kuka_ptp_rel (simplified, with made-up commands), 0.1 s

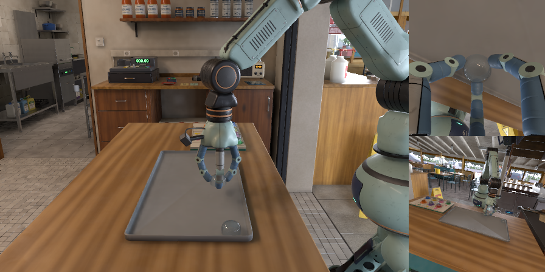R joints -37 32 96 -6 46 108, 409 321 60, 0 1 -100, 38 -92 -1, 36, tips 0 -26 146, 22 13 146, -22 13 146. Torso joints 287. Base. Camera 177 991 389, 36 -89 -30, -93 -37 -1

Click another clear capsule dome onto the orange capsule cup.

PTP_REL {A1 2.54, A2 -1.19, A3 0.55, A4 0.42, A5 0.47, A6 -2.84}
GRIP(21.2)
